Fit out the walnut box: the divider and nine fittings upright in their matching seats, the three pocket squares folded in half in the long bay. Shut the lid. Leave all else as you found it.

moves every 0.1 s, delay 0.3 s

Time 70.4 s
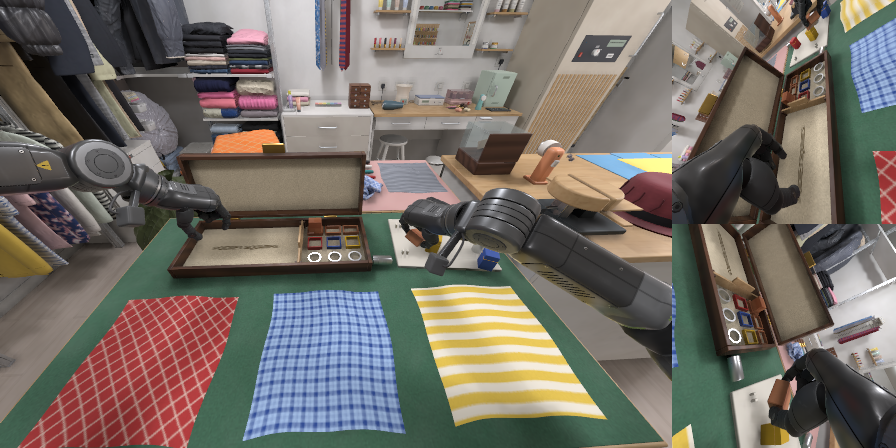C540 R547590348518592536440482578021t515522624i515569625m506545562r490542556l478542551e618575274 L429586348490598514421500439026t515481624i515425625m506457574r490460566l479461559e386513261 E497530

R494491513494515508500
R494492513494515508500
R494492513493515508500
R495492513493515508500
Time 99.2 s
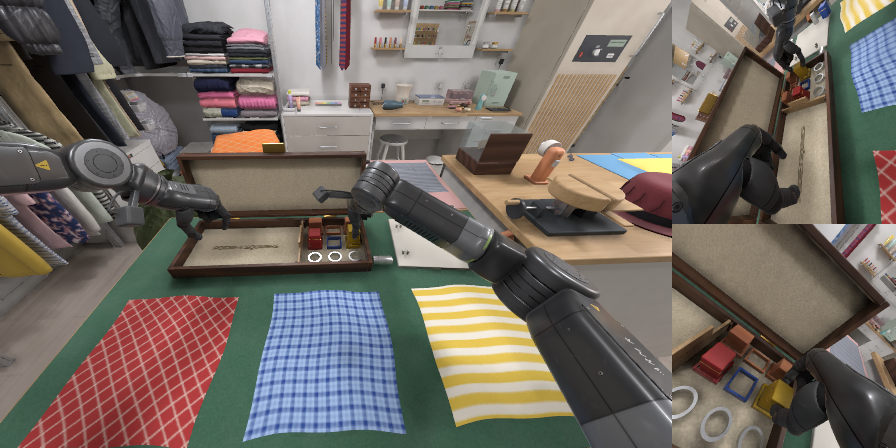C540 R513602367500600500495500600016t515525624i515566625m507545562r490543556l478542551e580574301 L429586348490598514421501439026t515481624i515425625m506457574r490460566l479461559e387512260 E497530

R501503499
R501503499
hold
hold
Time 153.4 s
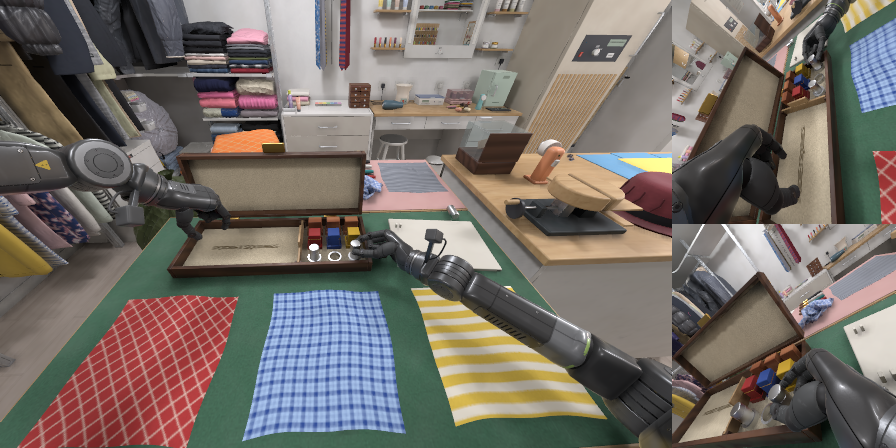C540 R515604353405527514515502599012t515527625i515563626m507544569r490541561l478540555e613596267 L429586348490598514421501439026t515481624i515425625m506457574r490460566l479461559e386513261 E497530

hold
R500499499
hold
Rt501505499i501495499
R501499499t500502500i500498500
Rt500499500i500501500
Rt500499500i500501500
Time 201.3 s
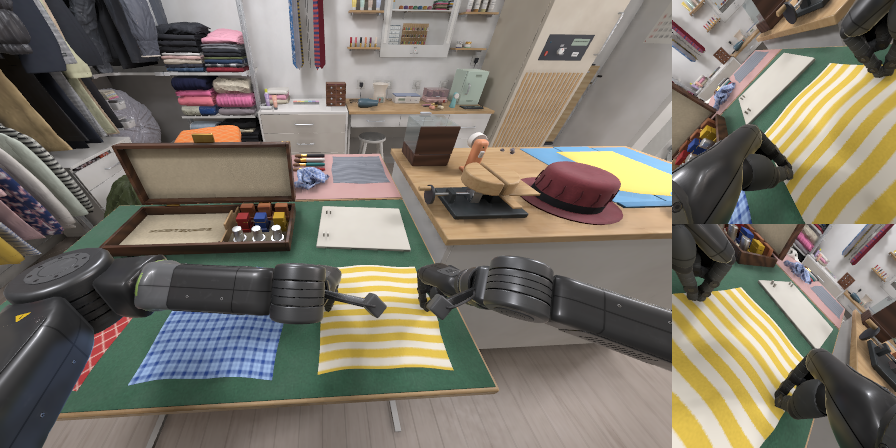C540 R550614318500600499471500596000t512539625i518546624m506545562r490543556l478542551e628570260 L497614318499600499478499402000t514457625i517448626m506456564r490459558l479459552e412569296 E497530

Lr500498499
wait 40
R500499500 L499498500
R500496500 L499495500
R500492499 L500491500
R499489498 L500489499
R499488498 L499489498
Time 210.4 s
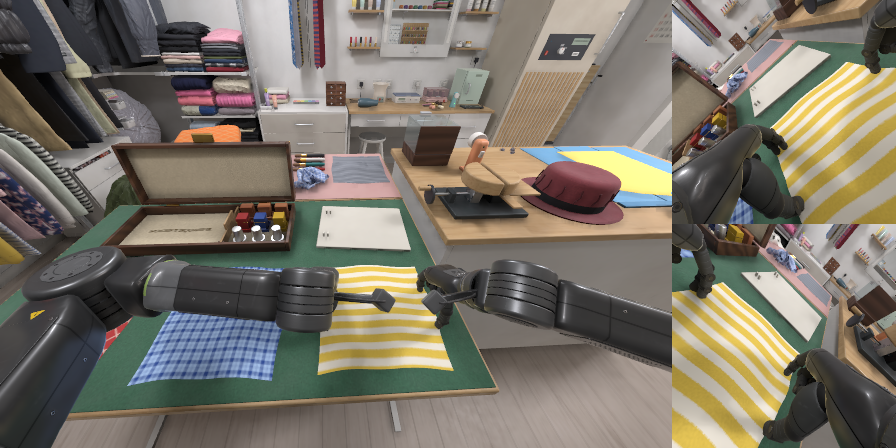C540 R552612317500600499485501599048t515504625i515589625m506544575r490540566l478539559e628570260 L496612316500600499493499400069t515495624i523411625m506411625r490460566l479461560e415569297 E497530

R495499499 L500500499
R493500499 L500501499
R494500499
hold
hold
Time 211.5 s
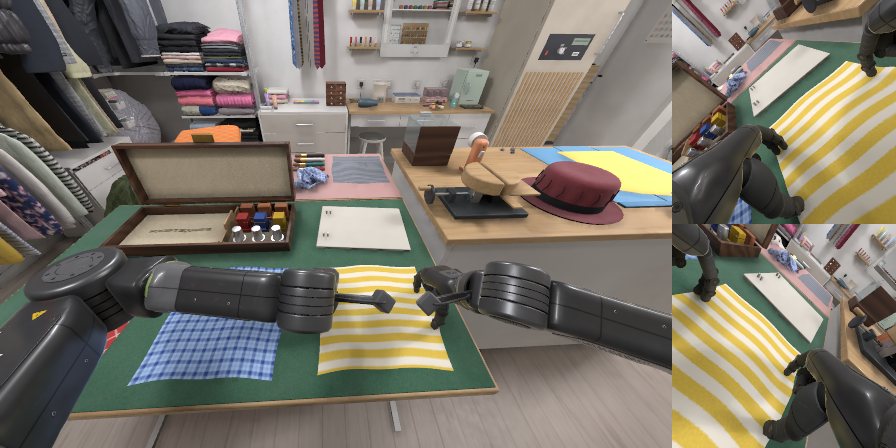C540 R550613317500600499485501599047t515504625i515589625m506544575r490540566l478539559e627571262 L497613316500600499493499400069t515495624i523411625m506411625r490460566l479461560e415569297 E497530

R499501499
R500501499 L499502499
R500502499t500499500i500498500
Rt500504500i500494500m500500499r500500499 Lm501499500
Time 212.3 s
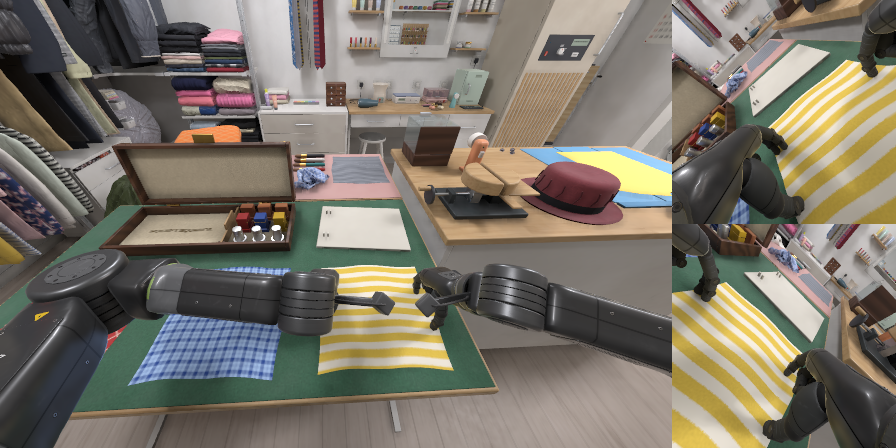C540 R550614317500600499485501599047t515504625i515588625m506544574r490540565l478539559e627572262 L497614316500600500493500400069t515495624i523411625m506411625r490460566l479461560e416570297 E497530

Ri500498500m500500497l500501498 Lt500501500m501499501
Ri500497500r500501499 Lt500497500i500503500m500503501
Rt500512499i501490499 Lt500492500i500508500m500508501
R500501499t501520498i502483498m500500498r500501499l500501499 Lt500488500i500512500m500512500
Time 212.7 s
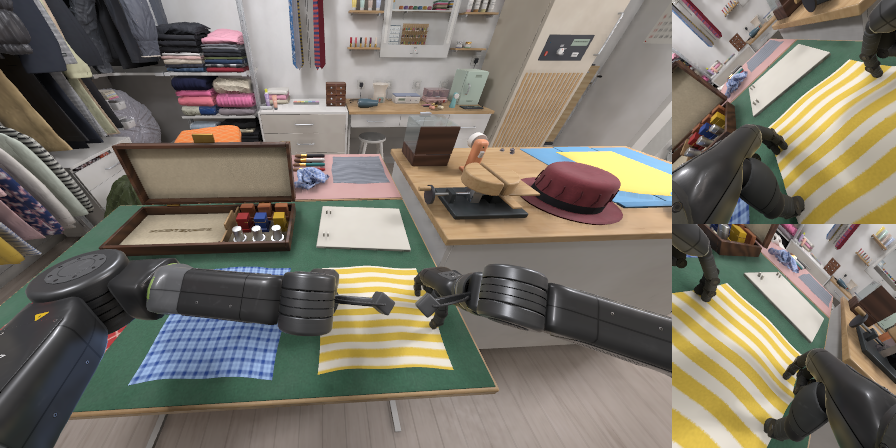C540 R550614317500600500485500599041t515507625i515582625m506544570r490540561l479539556e627572262 L497614316500600500493500400069t515495624i523411625m506411625r490460566l479461560e416570297 E497530

Rt501523497i502480497m500500497r500501498l500501498 Lt500488500i500512500m500512500
Rt501523497i501483497m500500497r500500497 Lt500489500i500505500m500499500
Rt501519496i501488497m500500497r499501497l500501498 Li500505500
R499500500t501515497i501490498l500501498 L499501499t501498500i500502500m500504500
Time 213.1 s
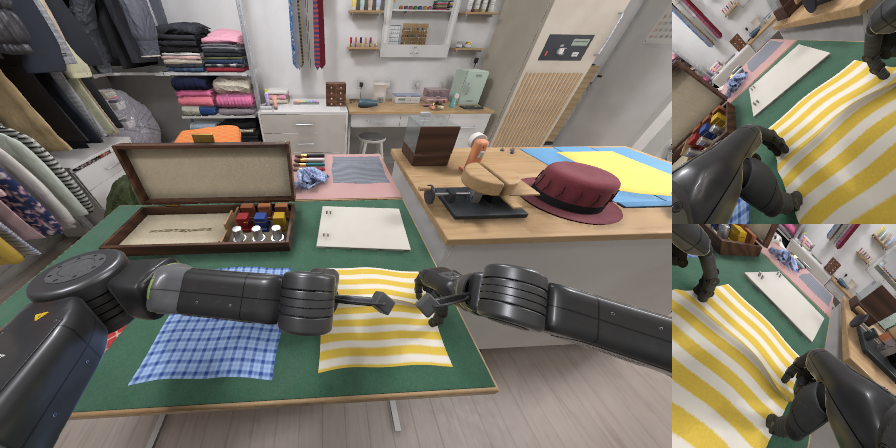C540 R550614317500600499485501599027t515515624i516570624m507544568r490541560l479540554e627572262 L497614316500600500493500400055t515488624i523421625m506416625r490460566l479461560e416570297 E497530

Rt500506499i500497500m500501498 Lt501490498i500507499m500510499r500500498l500500498
Rt499499502i499501502r500501499 Lt502482496i499510498m500514498r500500497l501500497
R499501499t499496502i499503502r500501499 Lt501481496i499511498m500514497
Rr500501500 Lt501486497i499509499m500511498r500500497l501499497
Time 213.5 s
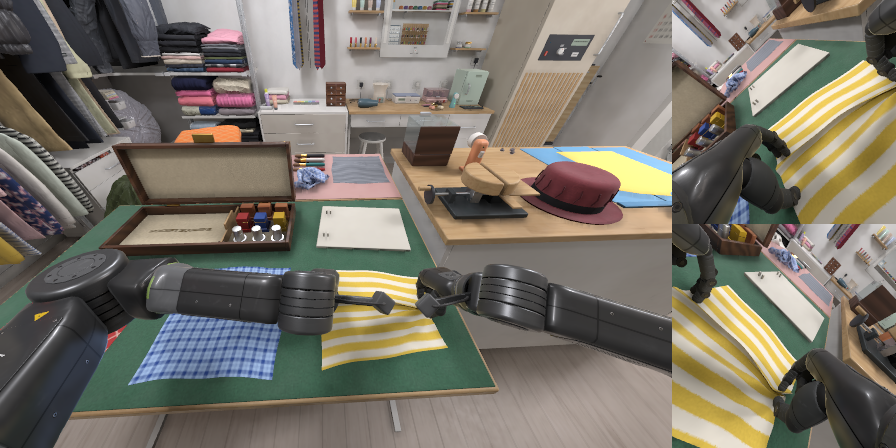C540 R550614317500600499485501599000t516535621i517556621m507544564r490542557l478542552e627572262 L497614316500600500493500400046t515483625i523426625m506418625r490460566l479461560e416570297 E497530

Ri499502501m500500502r500500501l501499502 L499500498t500494499i500507499r500500497
Rt499496502m500499504r500499503l501499503 Lt500501501i500504500m500503501l500500498
Rt499495502i499503502m500499505r500499504l501499503 L499501499t499504502r500500497l500500498
Rm500499504r500499504l500499503 Lt499506502i500500501m500500501l500500498
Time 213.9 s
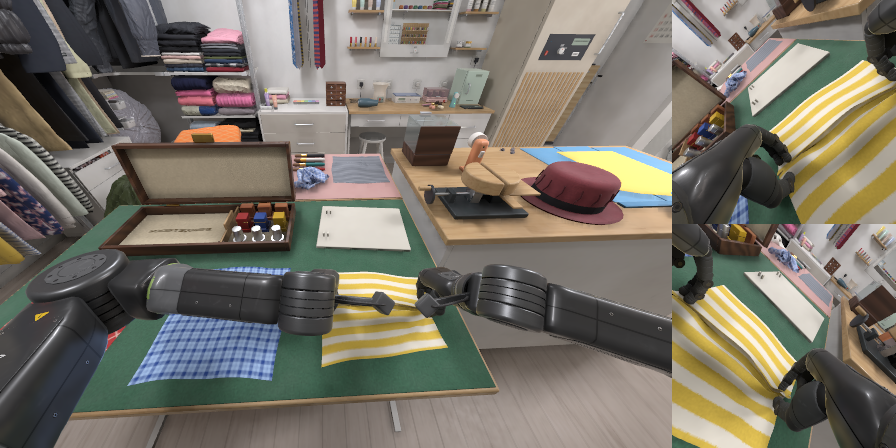C540 R550614317500600500485500599002t516535622i516558623m507545563r490543557l478542551e627572262 L497614316500600499493499400013t516464621i523437624m506434623r490460562l479460556e416570297 E497530

Rm500500504r500499503l500499503 Li501500501m500500501r500499498l500499498
Rt500497501i500502501r500499502 Lt499504501l500499500
Rm500500503r500499502l500499502 Lr499499501l500500501
L500502499t500503501r499500502l500500502
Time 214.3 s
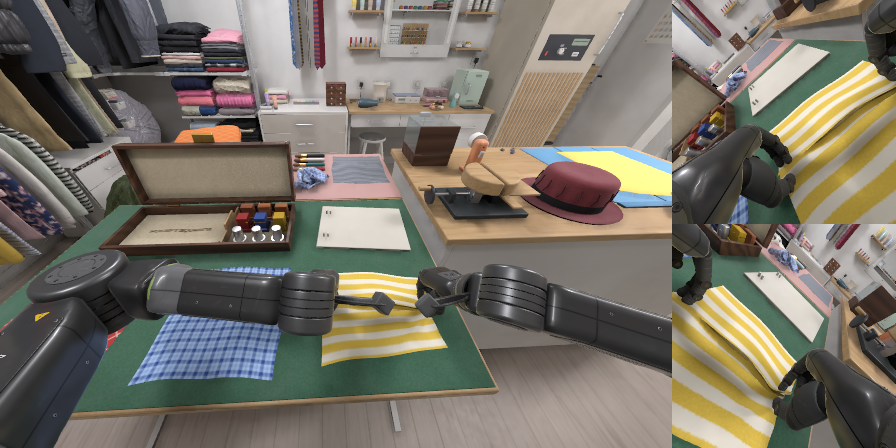C540 R550614317500600500485500599002t515534623i516558624m507543568r490541561l479540555e627572262 L497614316500600500493500400015t516467623i523439624m506435624r491460559l479460553e416571297 E497530

Rr500500502 Lr500500503l500501503
Rm499500501l501500501 Lm500499501r500500503
Lt500503501r500500503l501501502
Rt500502500i500498500 Lt500499500i500501500m500501500
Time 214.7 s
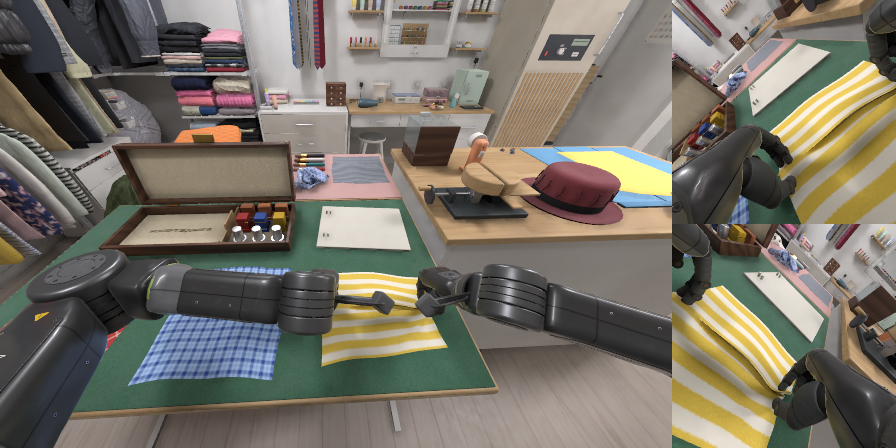C540 R550614317500600500485500599003t515533623i516558625m507543572r490540563l478539557e627572262 L497614316500600500493500400017t515469623i523440624m506436624r490459560l478460554e416571297 E497530

R500501498t500508498i501492497m500500498r500500498l500501499 L500501498t501492498i499504499m500504499r500500499
Rt501515495i502485494m501500497r500500497l500500497 Lt501485496i499508498m500507498r500500497l500499498
Rt502517494i503484493 Lt501484495m499507497
R499500500i502489496m500500497r500500497l501501498 Li499508498m499506498r500500497l500499498
Rt501514495m500500497r500500497l501501498 Lt501491497i499507498r500499497l500499498
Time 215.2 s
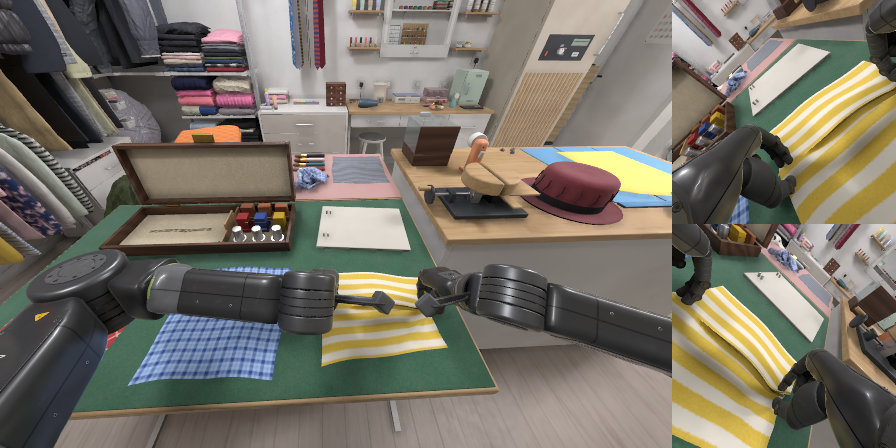C540 R550614317500600500485500599001t516534623i516557624m506543572r490541564l479539558e627572262 L497614316500600500493500400015t515468623i523440624m506437624r490459563l479461557e416570297 E497530

Rm500500497l501501498 Li499508498m500503500l500499498
Rt501516495i502488495m500500497r500501497l500500498 Li499508498r500499498l500499498
Rm500500497l500500498 Lt501491497i499509498m500503500r500499498l500499498
Rr500501498 Lt501490496m500504499
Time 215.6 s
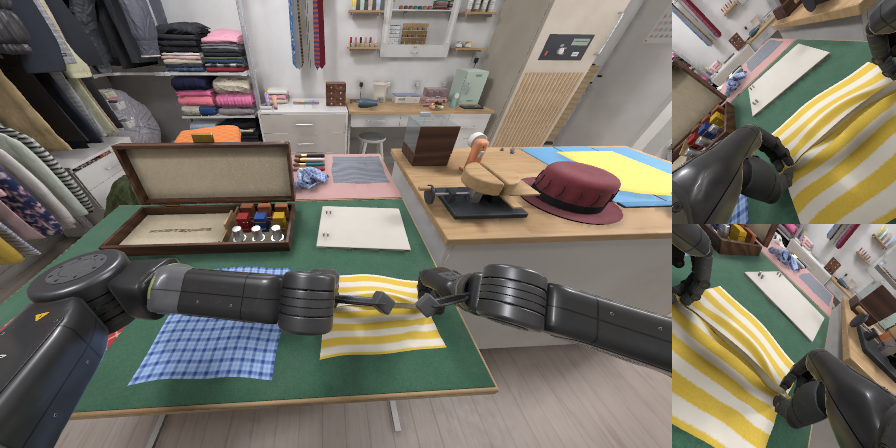C540 R550614317500600499485501599000t516537623i517552623m506543568r490541560l479540555e627572262 L497614316500600500493500400000t516459621i523443624m505444622r490459559l478459554e416570297 E497530

Rt501516494i502487494m500501498r500501498l500501499 Lt500489496i498510497
Rt501517494l500501499 L499502498m500504499r499499499
Rm500501499r499501499
Rm500501499r499501499l500501499 Lt501488496i498510497
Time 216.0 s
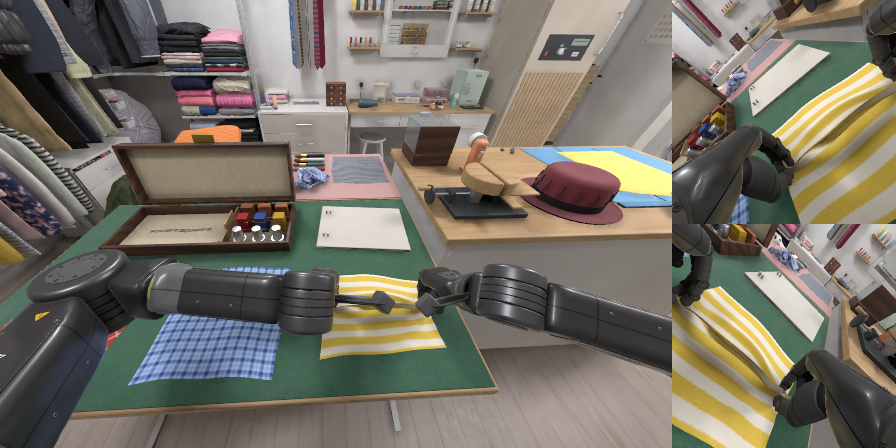C540 R550614317500600499485501599000t516537623i517552623m507544564r490542557l479541552e627572262 L497614317501600500493500400000t517459622i524444625m506446623r490458557l478458551e416570297 E497530

R500499500 L499500498m500504498
R500496500 L499498498t501487495i498511496m500505498
R499492500 L499495498t501487495
R499489499 L499491498i498511496
R499487498 L499487498m500505498
R499486498 L499485499t501487495
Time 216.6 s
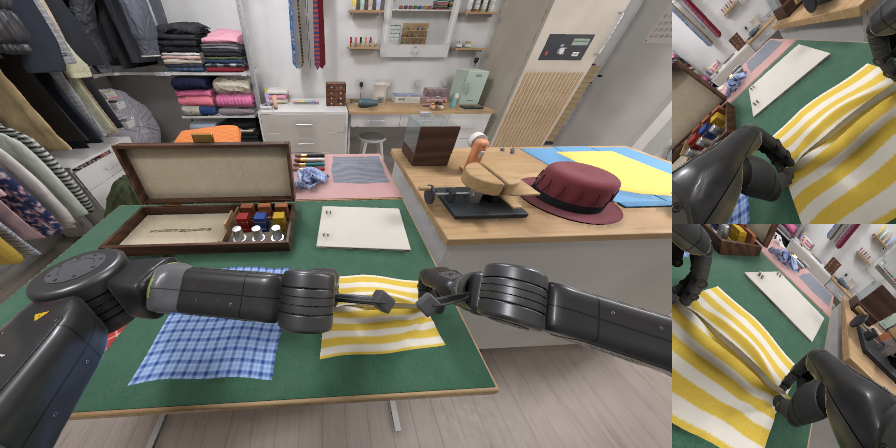C540 R550614317500600499485501599000t516537623i517552623m507545563r490543556l478542551e627571262 L497614316500600499493499400000t516459622i523445625m506446623r489457556l478458551e416570297 E497530

R499489499 L499489499
L499495499t501486495
Lm499505498
Li497511496
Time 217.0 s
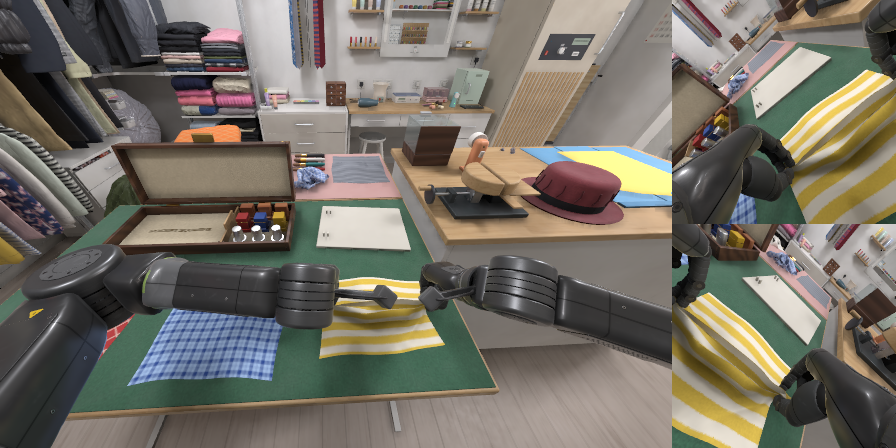C540 R550609316500600499485501599000t515537623i517552623m507545563r490543556l478542551e627570262 L497609316500600499493499400000t516459622i524446625m506447623r489457556l478458551e416568297 E497530

hold
Lt501486494m500505497
hold
R500496499 L499497500
R500491500 L499492500
R499485500 L499485500
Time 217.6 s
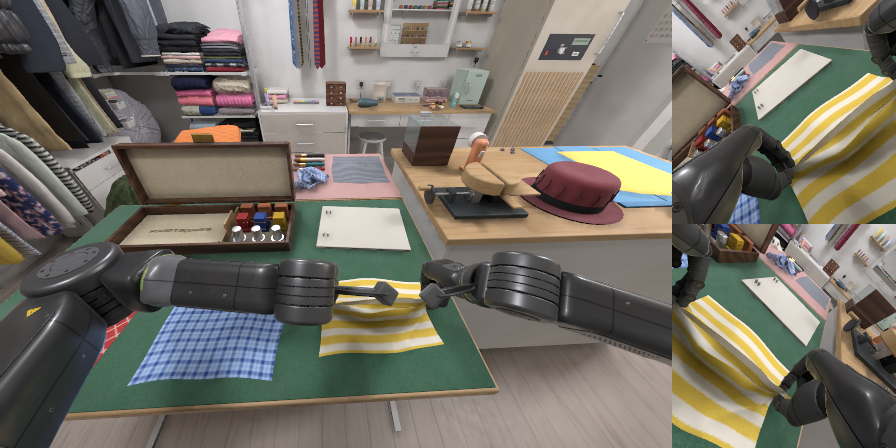C540 R550608317500600499485501599000t515537623i517552623m507545563r490543556l478542551e626570263 L497608316500600499493499400000t516459623i524446626m506448623r489457556l478458551e416567297 E497530

R499480501 L499480500
R499477500 L499477500
R499473501 L499474500e502483502
R499470501 L499471500e502477502
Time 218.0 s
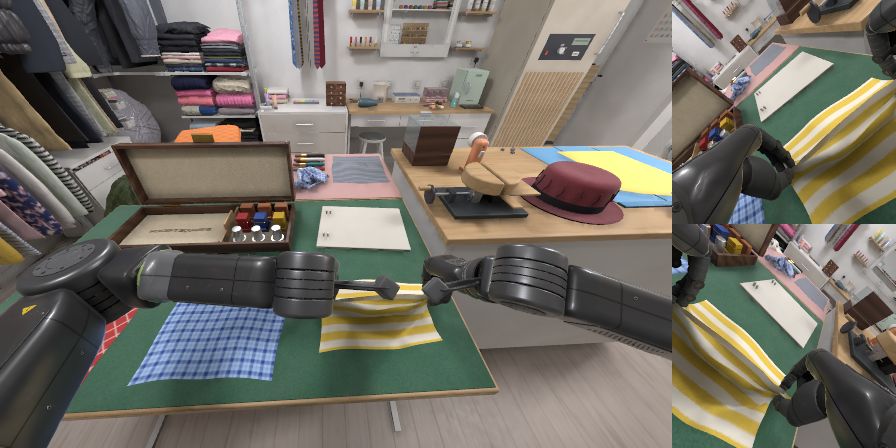C540 R550604317500600499485501599000t515537623i517552623m507545563r490543556l478542551e626569263 L497604316500600499493499400000t516458623i524446626m506448623r489457556l478458551e416566297 E497530

R499469501 L500469500e501471501
R499471500 L499470500e501471500
R499472500 L499472500e500473499
R500475501 L499476500e499475498
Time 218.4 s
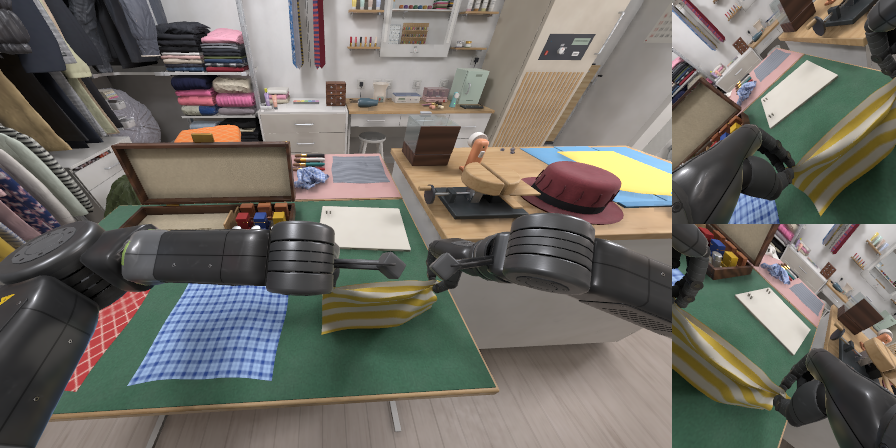C540 R550593317500600499485501599000t515537623i517552623m507545563r490543556l478542551e625565266 L497593316500600499493499400000t516458623i524446626m506448623r489457556l478458551e416559298 E497530

R499478501 L499478500e499476497
R499483500 L499483500e499482497
R499486499 L499487500e500490498
R499490499 L499491499
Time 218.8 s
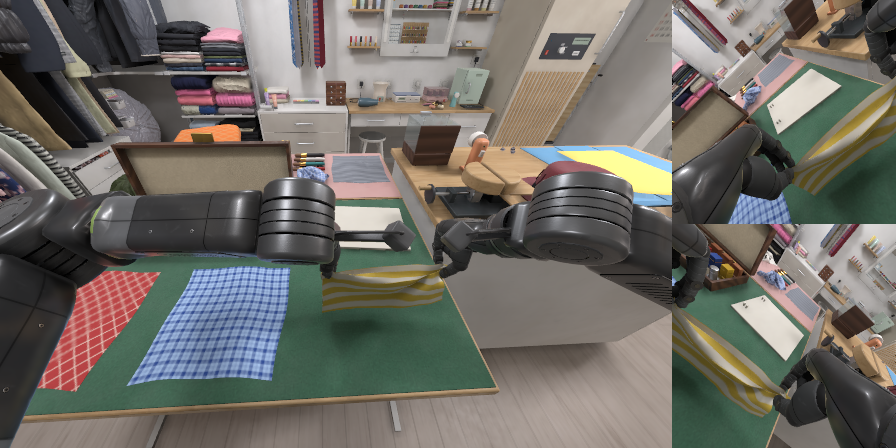C540 R550582318500600500485501599000t515537623i517552623m507545563r490543556l478542551e624561269 L497582317500600499493499400000t516458623i524446626m506448623r489457556l478458551e416547298 E497530

L499495499
R499498500
hold
hold
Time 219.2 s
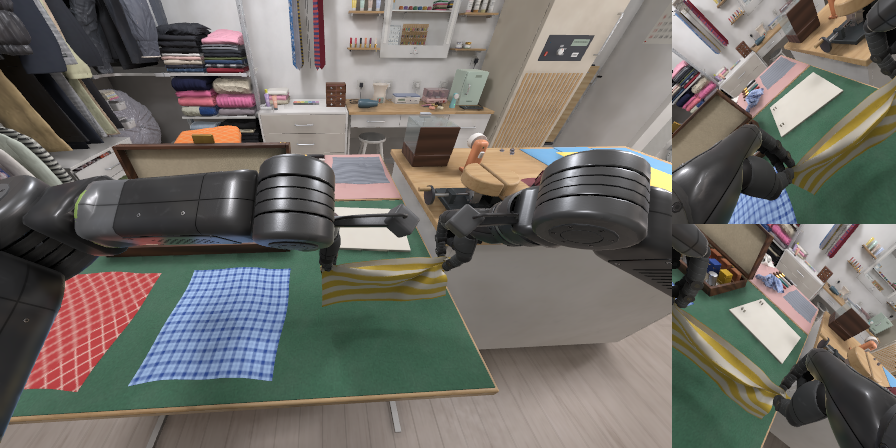C540 R550578318500600499485501599000t515537623i517552623m507545563r490543556l478542551e623559271 L497578317500600499493499400000t516458623i524446626m506448623r489457556l478458551e416542297 E497530

hold
hold
hold
L498499499
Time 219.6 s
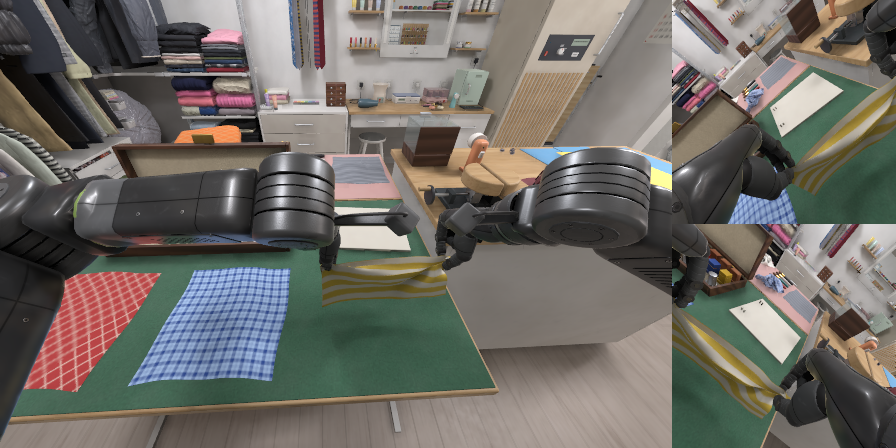C540 R550578319500600499485501599000t515537623i517552623m507545563r490543556l478542551e623559271 L497578317500600499493499400000t516458623i524446626m506448623r489457556l478458551e416542297 E497530

hold
hold
hold
hold
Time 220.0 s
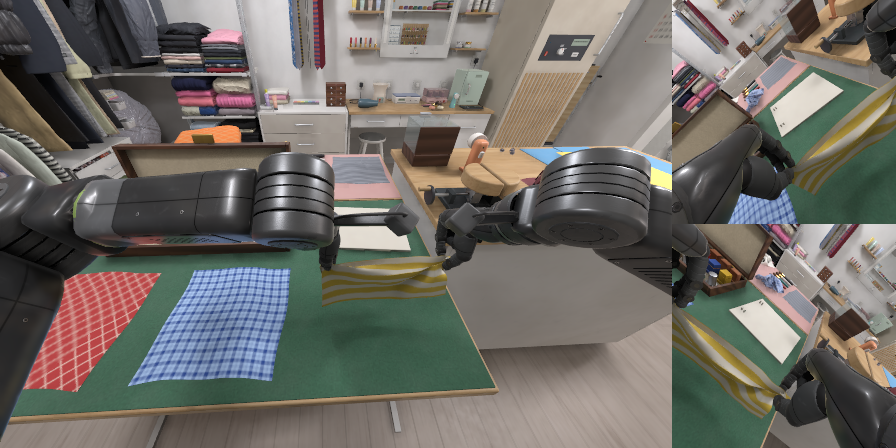C540 R550578319500600499485501599000t515537623i517552623m507545563r490543556l478542551e623559271 L496578317500600499493499400000t516458623i524446626m506448623r489457556l478458551e416542297 E497530

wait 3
B500502500
B500509500
B500519500
B500530500
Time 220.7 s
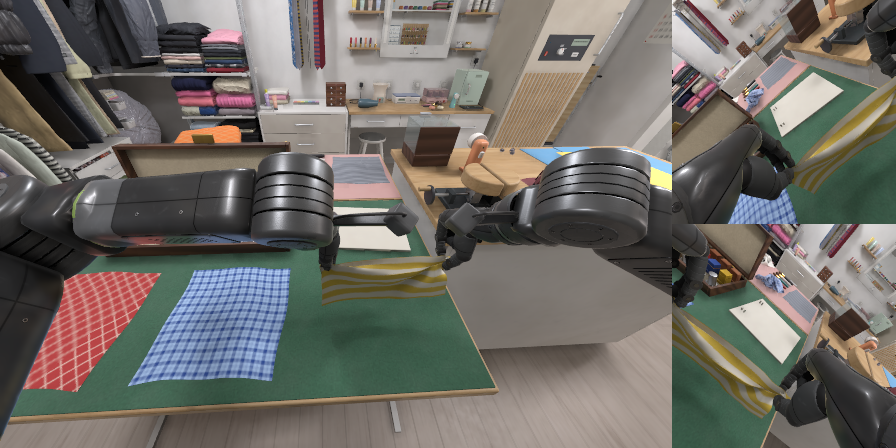C540 R550578319500600499485501599000t515537623i517552623m507545563r490543556l478542551e623559271 L496578317500600499493499400000t516458623i524446626m506448623r489457556l478458551e416542297 E497530

B500540500
B501547499
B501554499
B500559499
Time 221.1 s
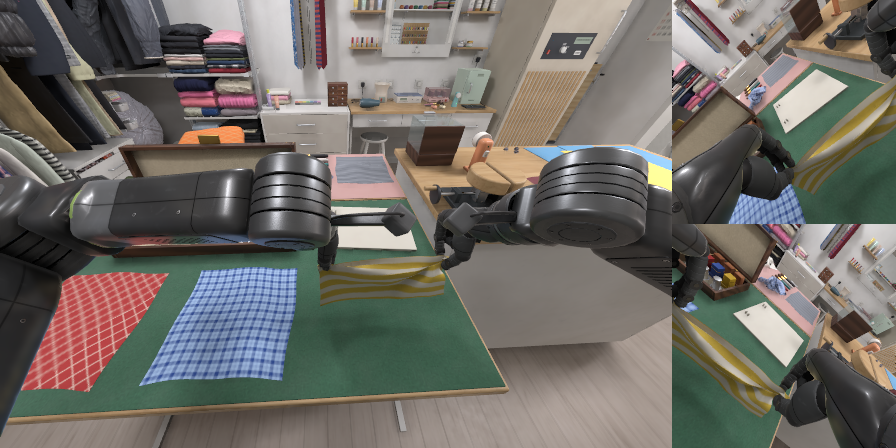C540 R549578319500600499485501599000t515537623i517552623m507545563r490543556l478542551e621559272 L495578317500600499493499400000t516458623i524446626m506448623r489457556l478458551e414542297 E497530

B500565500
L498499498 B500566500
R499499499 B501567499
B501567499
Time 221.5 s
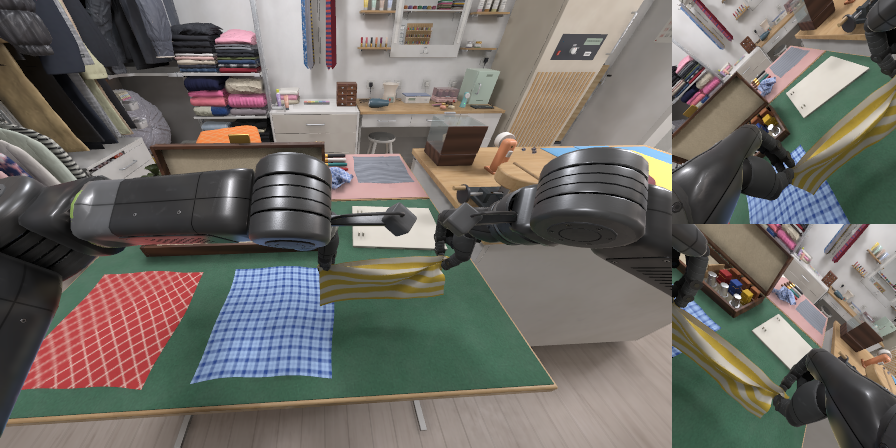C540 R549578318500600499485501599000t515537623i517552623m507545563r490543556l478542551e622559271 L496578317500600499493499400000t516458623i524446626m506448623r489457556l478458551e415542297 E497530

B500565499
B500560500
B500555500
B500549500
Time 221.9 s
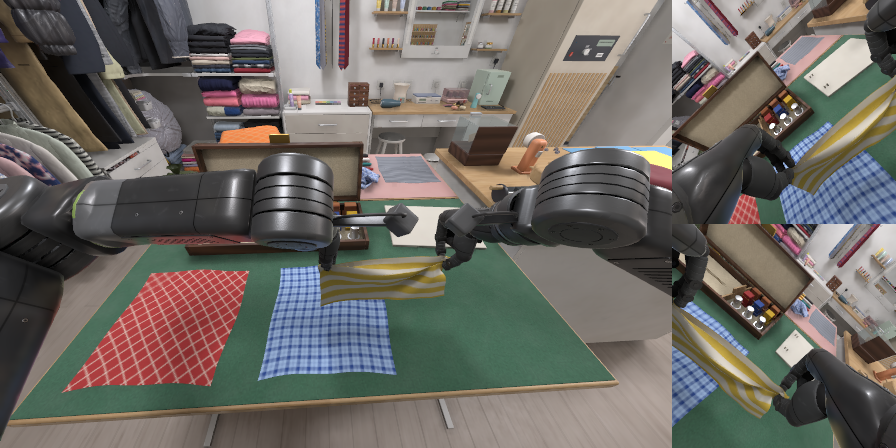C540 R550578319500600499485501599000t515537623i517552623m507545563r490543556l478542551e623559271 L496578317500600499493499400000t516458623i524446626m506448623r489457556l478458551e416542297 E497530

B500540499
B501531499
B501522500
B500512500
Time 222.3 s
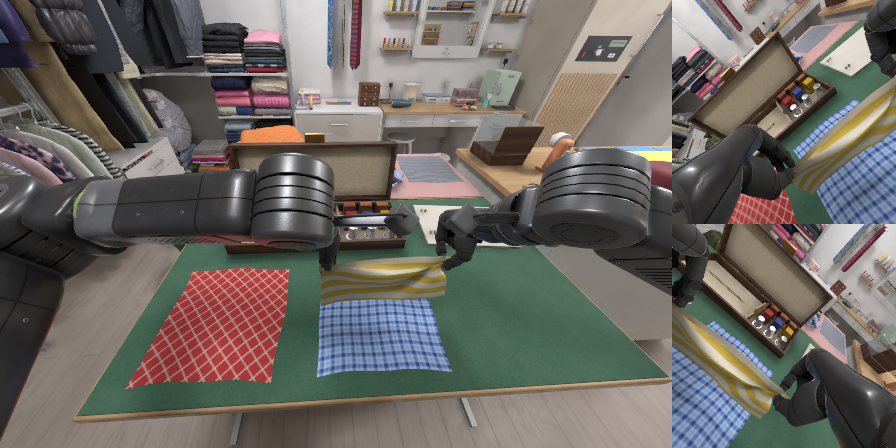C540 R550578319501600499485501599000t515537623i517552623m507545563r490543556l478542551e624559271 L497578317501600499493499400000t516458623i524446626m506448623r489457556l478458551e417542297 E497530

hold
hold
hold
hold
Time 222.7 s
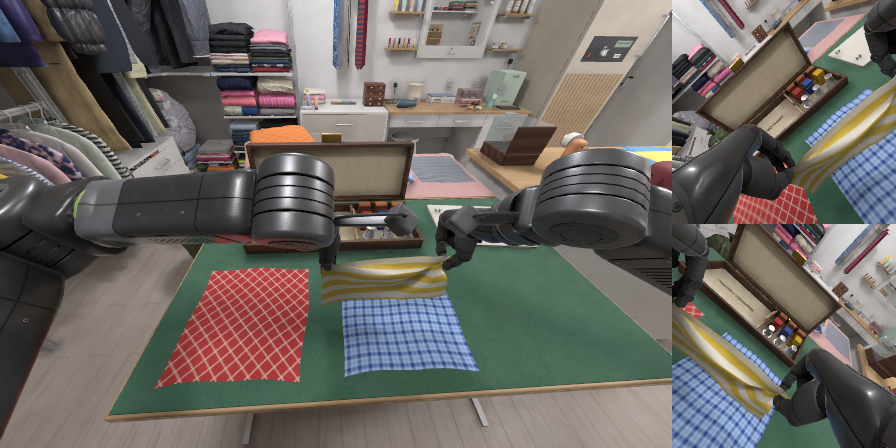C540 R550578319501600499485501599000t515537623i517552623m507545563r490543556l478542551e624559271 L497578317501600499493499400000t516458623i524446626m506448623r489457556l478458551e417542297 E497530

hold
hold
hold
hold
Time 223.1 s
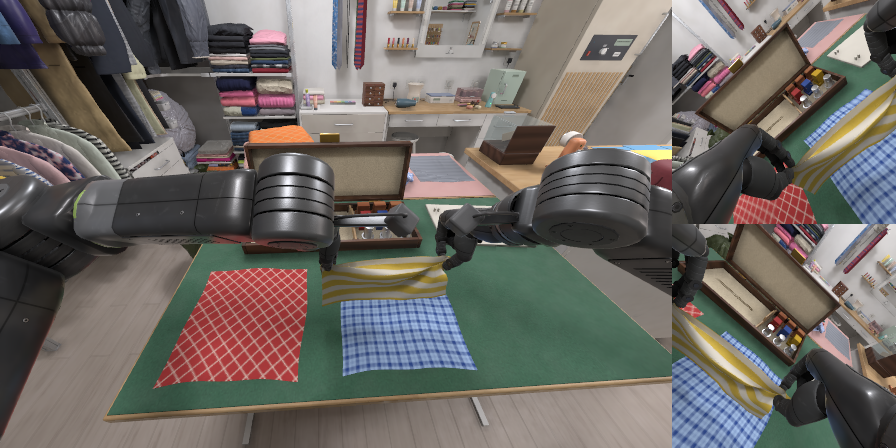C540 R550578319500600499485501599000t515537623i517552623m507545563r490543556l478542551e622559271 L497578317500600499493499400000t516458623i524446626m506448623r489457556l478458551e416542297 E497530

hold
hold
hold
hold
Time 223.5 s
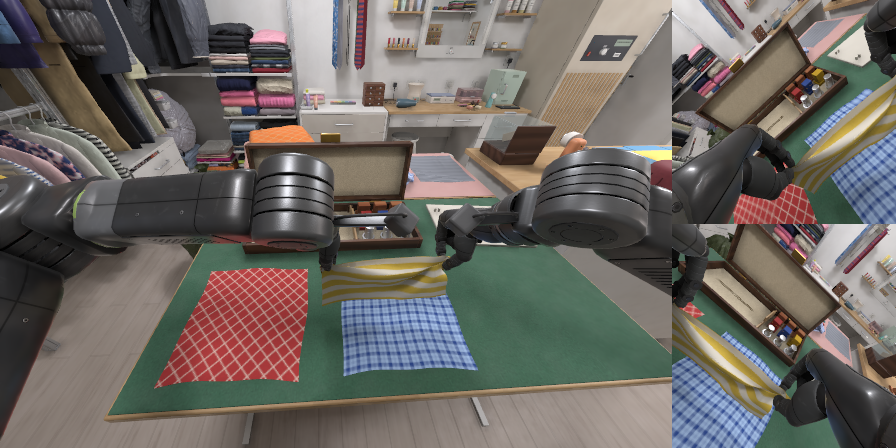C540 R550578319500600499485501599000t515537623i517552623m507545563r490543556l478542551e623559271 L497578317500600499493499400000t516458623i524446626m506448623r489457556l478458551e416542297 E497530

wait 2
R495499501 L495499501
R491499504 L490499504
R487499506 L487500506
R485499507 L485500507
R483499509 L483500508
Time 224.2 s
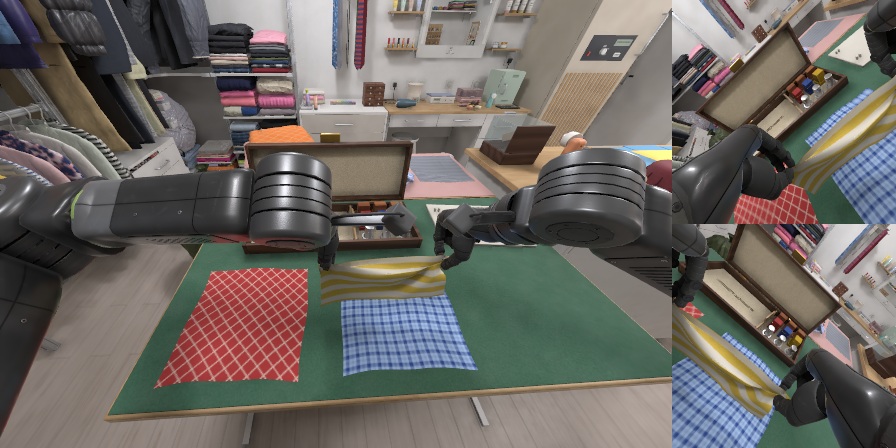C540 R549578319500600499485501599000t516537623i517552623m507545563r490543556l478542551e622560272 L495578318500600499493499400000t516458623i524446626m506448623r489457556l478458551e415542297 E497530

R481500510 L481499509
R478500511 L478499511
R476500513 L476499512
R473500514 L474500514
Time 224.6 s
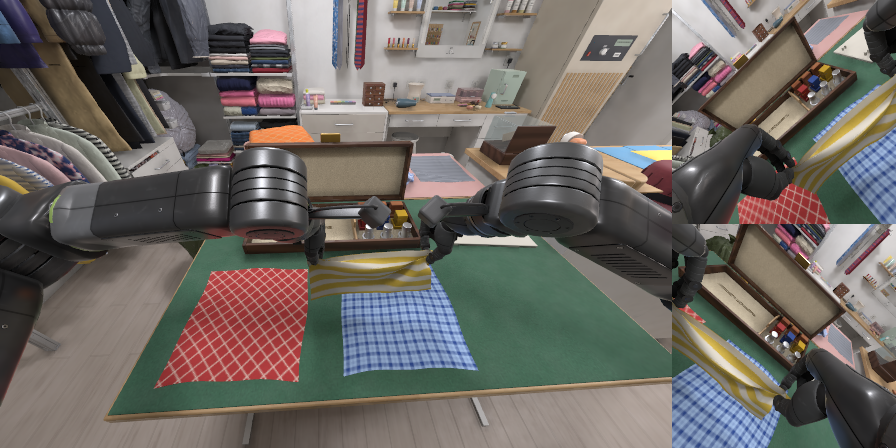C540 R543578323500600499485501599000t516537623i517552623m507545563r490543556l478542551e617560278 L489579321500600499493499400000t516458623i524446626m506448623r489457556l478458551e410544295 E497530

R471500515 L472500515
R471499516 L470500515
R471499516 L470500515e478503485
R471500516i503486494 L471500516
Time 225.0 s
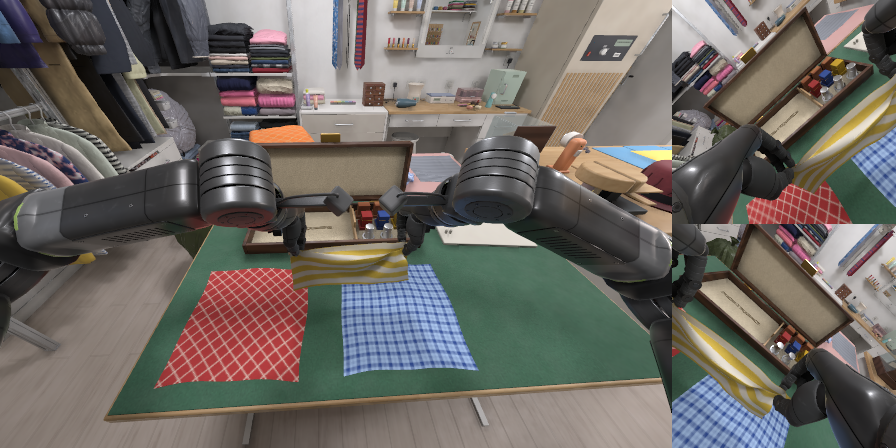C540 R533579329500600499485501599000t515537623i517552623m507545563r490543556l478542551e609560287 L480579327500600499493499400000t516458623i524446626m506448623r489457556l478458551e402546291 E497530

R471501516 L471500516
R471500516e474496514 L471500516
R472500516 L471500516
R473500516i498486494 L473501516
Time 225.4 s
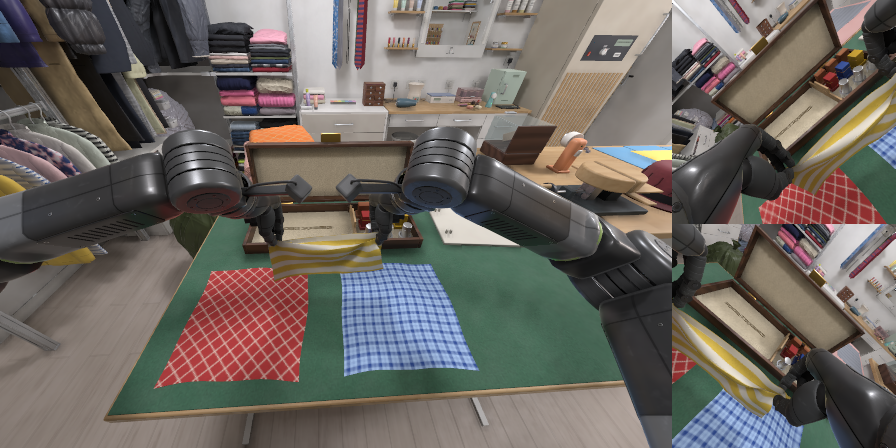C540 R521579336501600499485501599000t517538623i519552624m507545563r490543556l478542551e597560295 L468579334500600499493499400000t516458623i524446626m506448623r489457556l478458551e393548285 E497530

R474502516 L476504516
R480506518 L481507518
R486511520t503517493i502485493 L486512520
R493517522 L492516522
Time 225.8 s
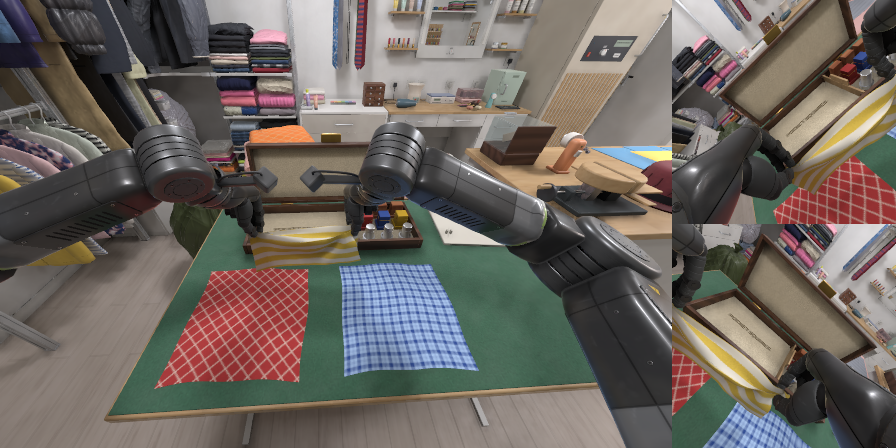C540 R509580344501600499485501599000t515538623i519552624m507545562r490543556l478542551e586559301 L456580342501600499493499400000t516458623i524446626m506448623r489457556l478458551e387550280 E497530

R497519523 L496518523
R500519524t501517494 L499518524
R500518525i496486494 L500517526e511506510
R499516527 L499516527e512504511
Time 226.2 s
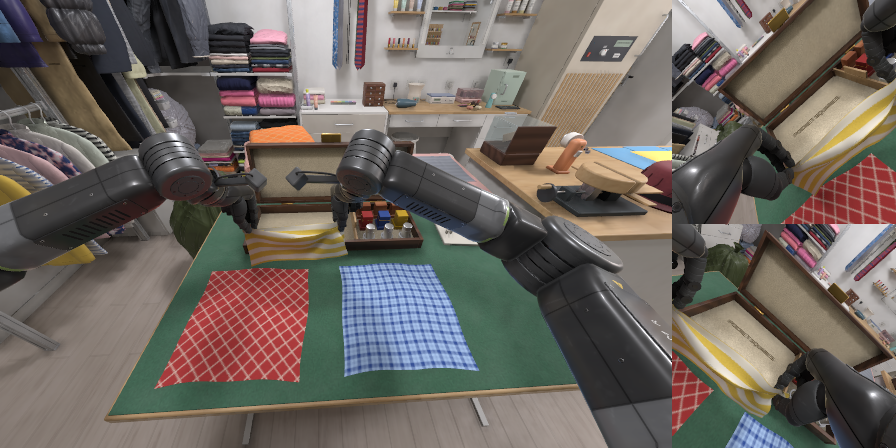C540 R504585353501600499485501599000t516538623i523551624m507545562r490543556l478542551e579561304 L450586351501600499493499400000t516458623i524446626m506448623r489457556l478458551e386553279 E497530

R499514528i497485493 L499514528m500505498
R499513529t504517494i500484493 L499513529
R499512530e486500503 L499512530
R500512529 L499512529t501485494i498512495
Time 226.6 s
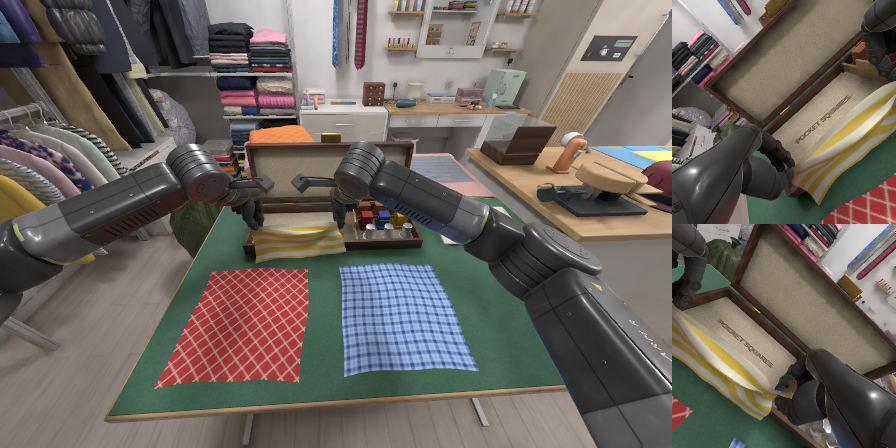C540 R503593364501600499485501599000t513539623i520552624m507545562r490543556l478542551e576564304 L450594362500600499493499400000t516458623i524446626m506448623r489457556l478458551e390556283 E497530

R500511529t506518493i503483492 L499511528
R500510528 L499509527
R500509526 L500509525
R500509523 L500510522i496511496m500505497
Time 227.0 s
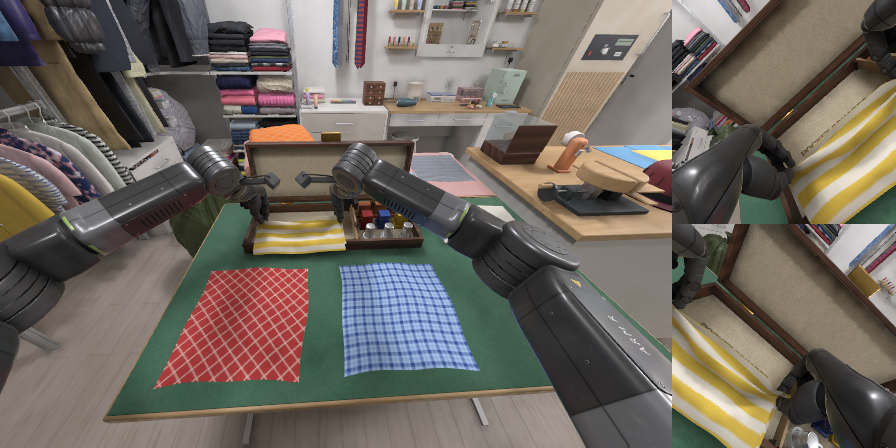C540 R503598376501600499485501599000t511539623i517552625m507545562r490543556l478542551e570564305 L449599375500600499493499400000t517459623i525446626m506448624r489457556l478458551e397559288 E497530

R499509520 L500510519
R499510516 L500510515
R500510512 L500509512i497512495
R501510507 L500510507
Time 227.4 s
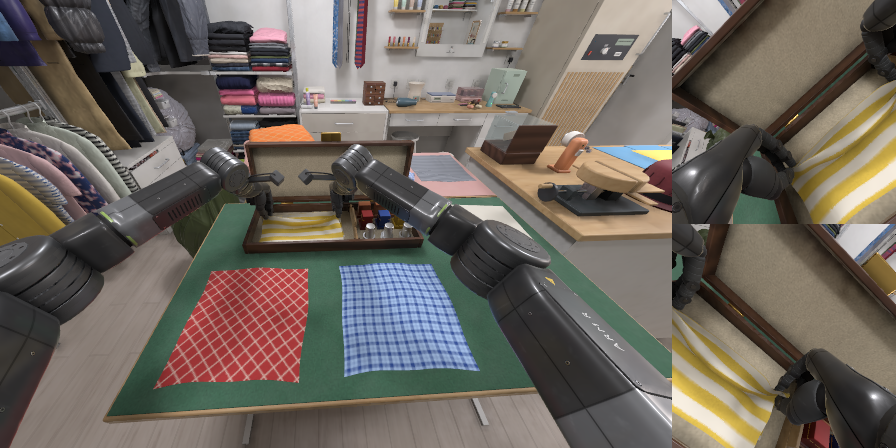C540 R502603387501600499485501599000t513539624i520552625m507545562r490543556l478542551e561565306 L449604385501600499493499400000t517458623i525447626m506448623r489457556l478458551e406561293 E497530

R501510503 L500509503
R500508500 L500508500e503502501
R500506499 L501506499e503500501
hold
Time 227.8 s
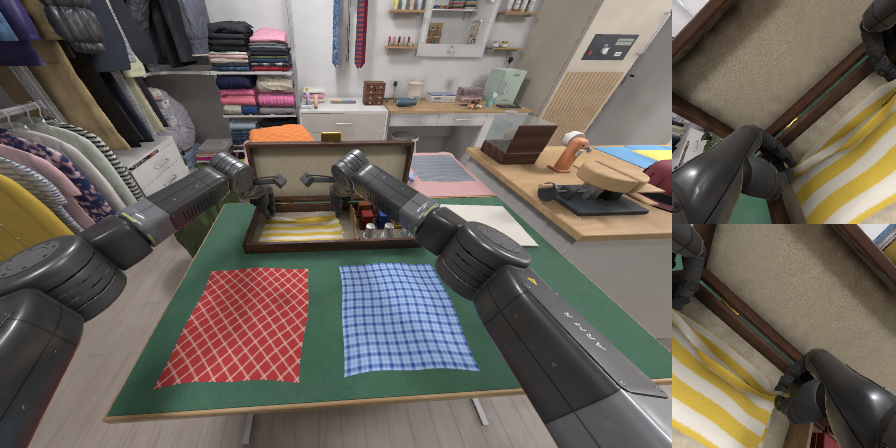C540 R502608392500600499485501599000t513539624i520552625m507545562r490543556l478542551e555566306 L449609390501600499493499400000t517459623i525447626m506448623r489457556l478458551e411563295 E497530

Lm499505498
R501499498
hold
hold
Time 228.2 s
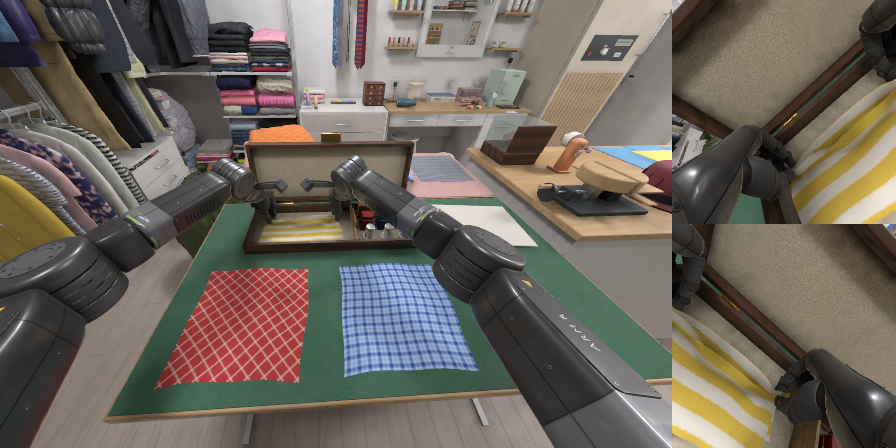C540 R502611393500600499485501599000t513539624i520552625m507545562r490543556l478542551e554567306 L449611390501600499493499400000t517459623i525447626m506448623r489457556l478458551e411563295 E497530

L500499498
hold
R502499498
hold
hold
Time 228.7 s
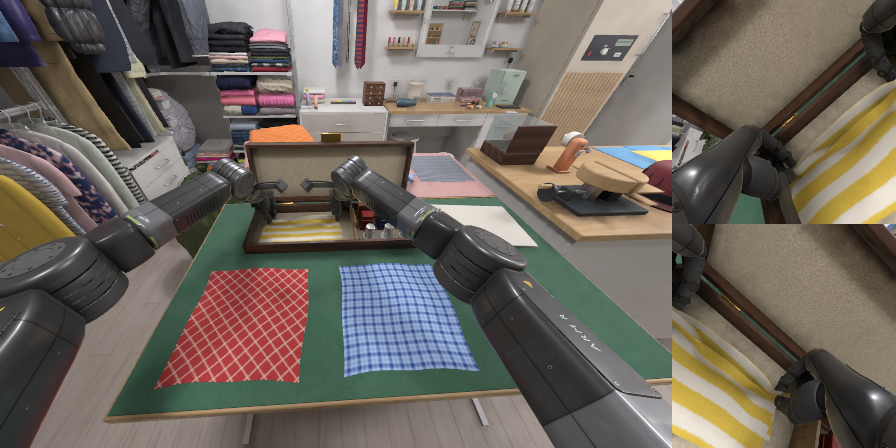C540 R502611393500600499485501599000t513539624i520552625m507545562r490543556l478542551e554567306 L449611390501600499493499400000t517459623i525447626m506449623r489457556l478458551e411563295 E497530

hold
R501499501t503516494i499485493m500500501r500500501l500500501 L500499501t500486495i496509496m500503498r500500501
R501498503t502508497i498492496m500499505r500499504l501498502 L500499503t499494498i497504498m501500500r501502503l500500501
R501498504t502495500i495508500m500498510r500498508l501499505 L500498504t499507501i499493500m501490502r500501505l501502504
